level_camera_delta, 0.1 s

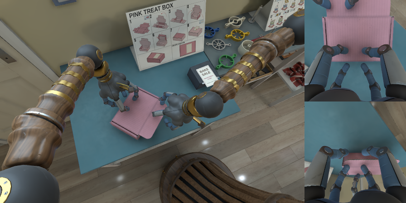R 73 685 229, -38 90 22, -90 -31 -30, 63, tips 0 -41 179, 41 0 179, 0 41 179, -41 0 179. L -115 685 281, 30 94 -17, 23 -24 -94, 63, tips 0 42 179, 42 0 180, 0 -41 179, -42 0 179. Base. Camera 763, 2 93 38, 100 -2 0

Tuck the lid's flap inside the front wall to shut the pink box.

R504511498497500494499t500500500i500500500m500500500r501500500 L500500500500500500501t500500500i499499500m500500500r500500500 B500500500
